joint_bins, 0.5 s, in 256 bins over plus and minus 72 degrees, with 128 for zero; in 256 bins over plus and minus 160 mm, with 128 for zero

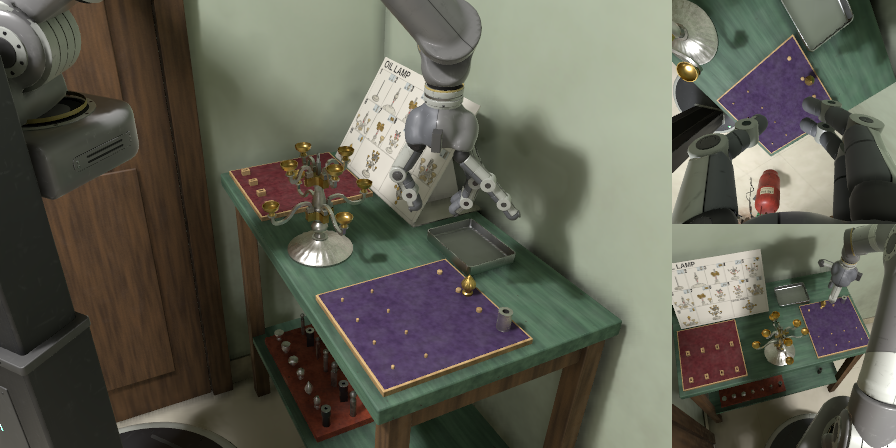R joints 67 44 9 93 -20 50 9, 359 -522 221, 3 -1 -100, 20 -98 1, 44, tips 0 -35 176, 30 32 178, 0 33 178, -30 124 157. Torso joints 915. Base. Camera -516 -772 712, 77 38 -51, 44 -90 -1

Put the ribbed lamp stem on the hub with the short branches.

131 151 124 96 125 140 118 75 128 128 128 128 128 128 128 128 128 128 128 128 128 128 128 128
